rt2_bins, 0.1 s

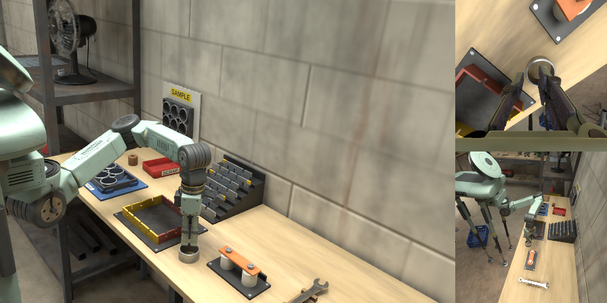R 542 -268 57, 0 0 -100, -68 -73 0, 26. Camera -44 -997 697, 65 67 -37, 74 -67 7

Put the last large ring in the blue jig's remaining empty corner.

0 128 128 125 128 128 128 200
